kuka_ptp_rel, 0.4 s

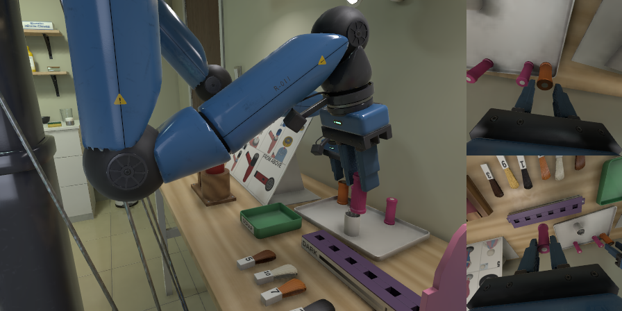R joints 5 -10 132 1 -106 -1, 405 -241 212, 29 0 -96, 6 100 1, 24. L joints -19 32 53 -6 -70 20, 649 42 83, 28 0 -96, 0 100 0, 37. Torso joints 785. Base. Camera 42 -571 377, 37 89 -26, 92 -39 -3

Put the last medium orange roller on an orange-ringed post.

R: PTP_REL {A1 0.02, A2 -0.08, A3 0.10, A4 0.01, A5 0.01, A6 -0.02}
R: GRIP(20.8)
L: PTP_REL {A1 -0.09, A2 0.92, A3 -4.80, A4 -0.19, A5 3.82, A6 0.53}
L: GRIP(27.3)
